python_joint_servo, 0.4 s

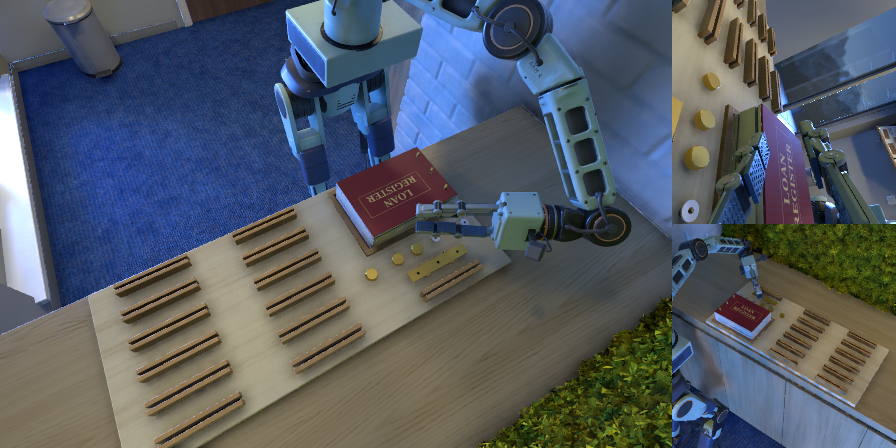R joints -19 82 -28 46 -27 110 50, 521 -120 121, -60 -77 -22, -25 -8 96, 36. Torso joints 389. Base. Camera 716 -445 687, -41 26 -87, 49 87 3
arm.servo_j([-0.332, 1.434, -0.492, 0.802, -0.463, 1.913, 0.876])
arm.gripper.move(0.036)
torso.move(0.389)
base.move(0.000, 0.000, 0.000)

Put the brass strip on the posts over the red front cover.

arm.servo_j([-0.271, 1.289, -0.463, 0.821, -0.325, 1.857, 0.984])
